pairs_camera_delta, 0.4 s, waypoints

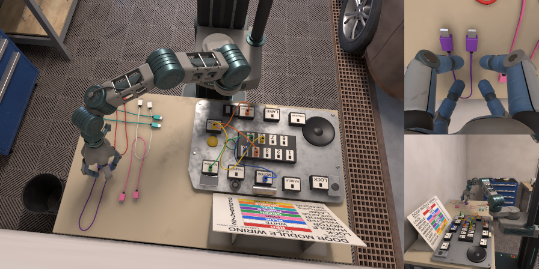R -364 133 1036, -7 66 74, 57 64 -51, 40, tips 0 -30 157, 30 0 158, 0 30 158, -30 0 158. Base. Camera 1074, 1 -38 -93

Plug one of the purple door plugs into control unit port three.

position x=+0 y=+13 z=+33 rotation rx=-0.1 ry=+0.7 rz=+1.6 grip=+1 index index_x=+0 index_y=+0 index_z=+0 middle middle_x=+0 middle_y=+0 middle_z=+0 ring ring_x=+1 ring_y=+0 ring_z=+0 | base forward=+0 left=+0 turn_left=+0.0
